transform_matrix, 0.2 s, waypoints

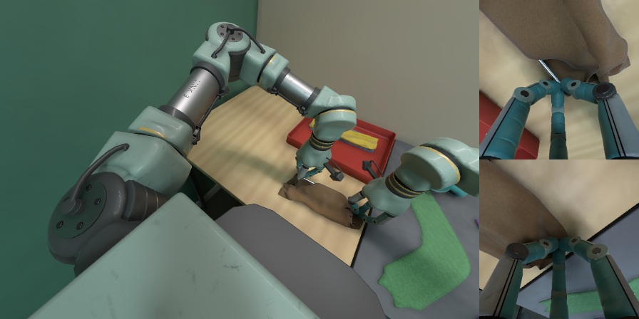R 453 -111 15, 0 1 -100, 26 -97 0, 0, tips 0 -9 146, 7 4 146, -6 3 146. L 456 79 30, 0 0 -100, -100 1 0, 1, tips 0 11 144, 3 -5 146, -7 -6 144. Base. Camera 84 49 482, 49 41 -77, 64 -77 0
right matrix: 0.966 0.258 0.002 0.453 0.258 -0.966 0.005 -0.111 0.003 -0.005 -1.000 0.015; gripper: 0.000; thumb: 0.000 -0.009 0.146; index: 0.007 0.004 0.146; middle: -0.006 0.003 0.146
left matrix: -0.005 -1.000 -0.001 0.456 -1.000 0.005 -0.003 0.079 0.003 0.001 -1.000 0.030; gripper: 0.001; thumb: 0.000 0.011 0.144; index: 0.003 -0.005 0.146; middle: -0.007 -0.006 0.144
base: 0.000 0.000 0.000

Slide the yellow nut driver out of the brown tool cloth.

right matrix: 0.966 0.258 -0.001 0.452 0.258 -0.966 0.003 -0.112 0.000 -0.003 -1.000 0.009; gripper: 0.001; thumb: 0.000 -0.010 0.146; index: 0.006 0.003 0.146; middle: -0.007 0.004 0.146
left matrix: -0.004 -1.000 -0.002 0.456 -1.000 0.004 -0.001 0.083 0.001 0.002 -1.000 0.029; gripper: 0.024; thumb: 0.000 -0.012 0.130; index: -0.025 0.015 0.118; middle: 0.017 0.010 0.123
